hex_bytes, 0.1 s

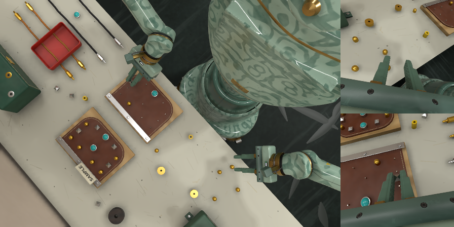R -139 1070 225, -51 73 -46, -67 0 74, 13. L 221 1056 -57, -76 65 -2, -2 1 100, 30. Base. Camera 1125, -1 99 10, 100 1 0

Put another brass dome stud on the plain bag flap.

800800800800800800FF878A7AC7F3800800800B9D800800800
